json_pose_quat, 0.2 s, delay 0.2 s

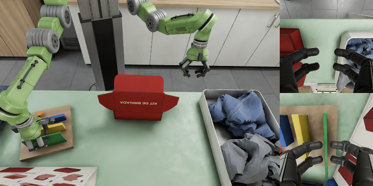R 631 -410 889, 0 0 -100, 100 -4 0, 14, tips 18 -15 131, 18 16 131, -18 16 130, -18 -16 130. L 575 309 989, 22 -8 -97, 35 94 0, 30, tips 18 23 131, 18 -23 130, -18 -23 130, -18 23 131. Base. Camera 1046 -144 1590, -58 23 -78, 33 94 3
{"right": {"position": [0.631, -0.410, 0.889], "rotation": [0.001, -0.722, -0.692, 0.000], "gripper": 0.014, "thumb": [0.018, -0.015, 0.131], "index": [0.018, 0.016, 0.131], "middle": [-0.018, 0.016, 0.130], "ring": [-0.018, -0.016, 0.130]}, "left": {"position": [0.575, 0.309, 0.989], "rotation": [0.118, 0.177, 0.977, -0.020], "gripper": 0.030, "thumb": [0.018, 0.023, 0.131], "index": [0.018, -0.023, 0.130], "middle": [-0.018, -0.023, 0.130], "ring": [-0.018, 0.023, 0.131]}, "base": [0.000, 0.000, 0.000]}

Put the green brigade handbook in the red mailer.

{"right": {"position": [0.631, -0.409, 0.888], "rotation": [-0.001, -0.722, -0.691, -0.001], "gripper": 0.002, "thumb": [0.018, -0.010, 0.131], "index": [0.018, 0.008, 0.131], "middle": [-0.018, 0.008, 0.130], "ring": [-0.018, -0.008, 0.131]}, "left": {"position": [0.575, 0.310, 0.989], "ring": [-0.018, 0.022, 0.131]}}
